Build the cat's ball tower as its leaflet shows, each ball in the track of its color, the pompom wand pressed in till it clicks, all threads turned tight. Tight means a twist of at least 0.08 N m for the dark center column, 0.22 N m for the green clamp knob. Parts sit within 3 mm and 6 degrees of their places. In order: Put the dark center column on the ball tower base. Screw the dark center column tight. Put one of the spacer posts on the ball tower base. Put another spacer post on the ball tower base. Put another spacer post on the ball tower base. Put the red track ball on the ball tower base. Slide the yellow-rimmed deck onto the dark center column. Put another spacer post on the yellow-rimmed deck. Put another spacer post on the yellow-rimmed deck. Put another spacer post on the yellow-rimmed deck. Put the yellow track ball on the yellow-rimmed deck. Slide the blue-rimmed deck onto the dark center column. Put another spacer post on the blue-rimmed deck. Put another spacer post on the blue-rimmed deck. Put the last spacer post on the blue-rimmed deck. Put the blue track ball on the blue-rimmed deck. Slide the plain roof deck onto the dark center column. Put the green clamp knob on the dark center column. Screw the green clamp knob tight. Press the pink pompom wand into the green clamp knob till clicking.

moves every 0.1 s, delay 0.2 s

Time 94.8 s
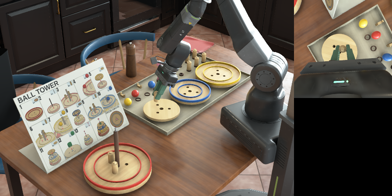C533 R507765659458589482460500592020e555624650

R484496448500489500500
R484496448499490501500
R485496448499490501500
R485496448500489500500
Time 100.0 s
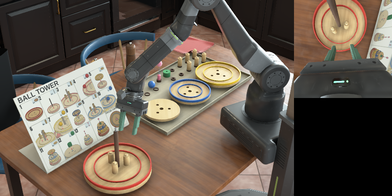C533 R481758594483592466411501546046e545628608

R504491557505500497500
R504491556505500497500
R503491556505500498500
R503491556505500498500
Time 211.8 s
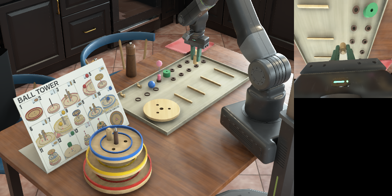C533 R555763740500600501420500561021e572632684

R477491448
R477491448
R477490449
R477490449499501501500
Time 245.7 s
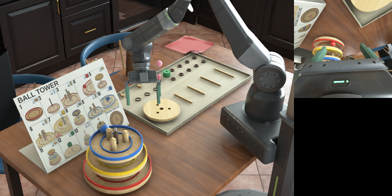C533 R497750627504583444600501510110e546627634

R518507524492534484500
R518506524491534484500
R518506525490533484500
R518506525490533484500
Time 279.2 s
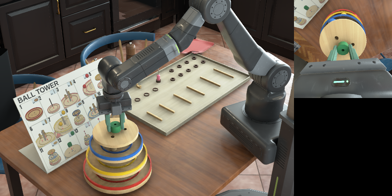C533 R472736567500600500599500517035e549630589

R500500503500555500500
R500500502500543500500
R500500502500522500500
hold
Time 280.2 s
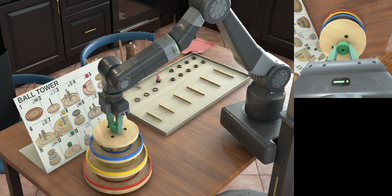C533 R472737567500600500567500425035e549630589

hold
R501499501500500500500
R501499501500488500500
R501499501500466500500
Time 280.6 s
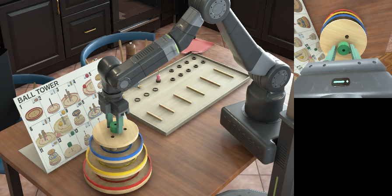C533 R472737568500600500567500426044e549630589

R501500501500450500500
R501500501500445500500
R501499501500445500500
R500499501500445500500
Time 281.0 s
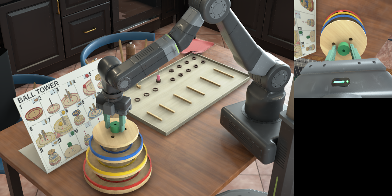C533 R472737568500600500595500470044e549630589

R500499500500445500500
R501500500499445500500
R501499501499444500500
R501499502500444500500
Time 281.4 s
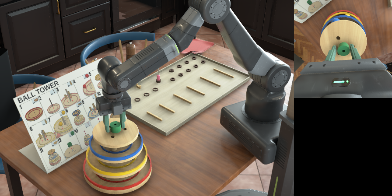C533 R472737567500600500587500549044e549630589

R501499501500445500500
R501500500500445500500
R500500501500445500500
R500499501500445500500
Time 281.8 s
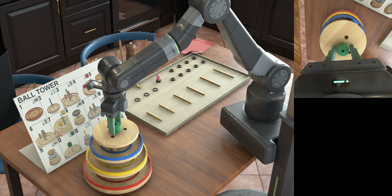C533 R472737568500600500523500597044e549630589

R501499501500445500500
R501499500500445500500
R501500500500445500500
R501500501500445500500
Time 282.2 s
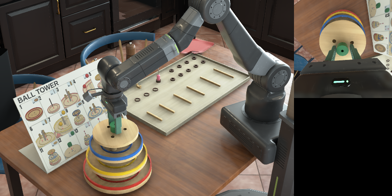C533 R472737568501600500444500583044e549630589

R501499501499444500500
R500499501499444500500
R500499501500445501500
R501500501500445501500
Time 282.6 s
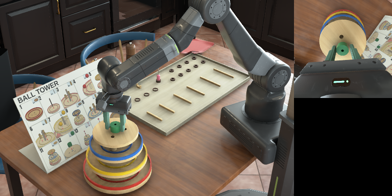C533 R472737568501600500401501515044e549630589

R501499501500445500500
R501499501500445500500
R501499501500445500500
R501499500500445500500
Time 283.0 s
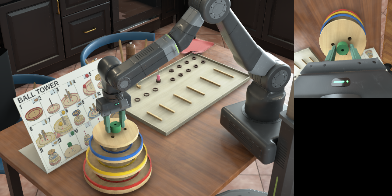C533 R472737568501600500421500438044e549630589

R500500500500445500500
R500500501499445500500
R501499501499457500500
R501499501500479500500
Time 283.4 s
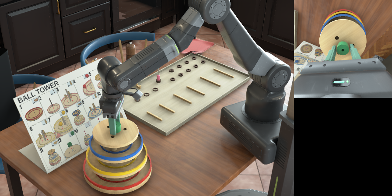C533 R472737567501600500492500400044e549631589

R501499501500494500500
hold
hold
R501500500500501501460
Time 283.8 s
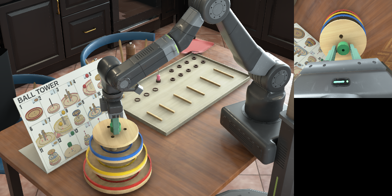C533 R472737568501600500521500402044e549630589

R501500500500500501460
R501499501500500500460
hold
R500499502500500500464
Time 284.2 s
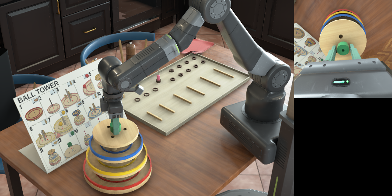C533 R472737567500600500521500402041e549630589

hold
R500499501500504500500
R500499501500523500500
R500499501500543500500
R500499501500553500500
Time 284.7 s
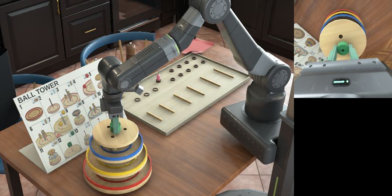C533 R472737567500600500519500402036e549630589

R500499501500555500500
R500499501500556500500
R500499501500555500500
R500499501500555500500
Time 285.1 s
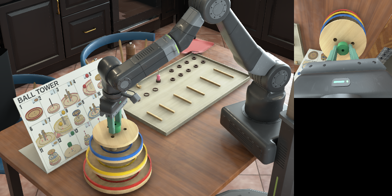C533 R472737568500600500450500414036e549630589

R500499501500555500500
R500499501500555500500
R500499500500556500500
R499499500500556500500
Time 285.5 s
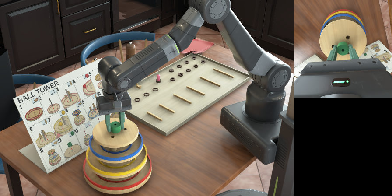C533 R472737568501600500402501478036e549630589

R499499500500555501500
R499500501500555501500
R499500501500555500500
R498500501500555500500
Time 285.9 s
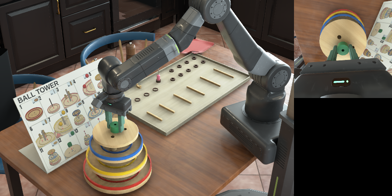C533 R473737568501600500418501557036e549630589

R498500501500555501500
R498500501500555501500
R498500501500556500500
R498500501500556500500
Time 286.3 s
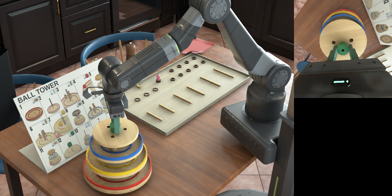C533 R473737567501600500485500599036e549630589

R498500502500555501500
R498500502500555501500
R498500502501555500500
R499500502501555500500
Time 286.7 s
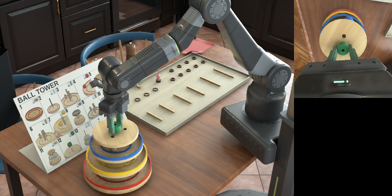C533 R473737567501600499562500578036e549630589

R499500502500555500500
R499500502500555500500
R499500502501555500500
R499500502501556500500
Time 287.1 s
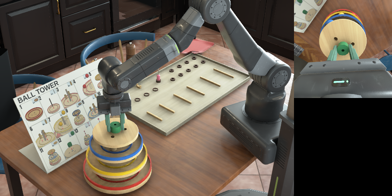C533 R472737567501600499600499508036e549630589

R500500502501552500500
R500500502500532500500
R500499502500512500500
hold
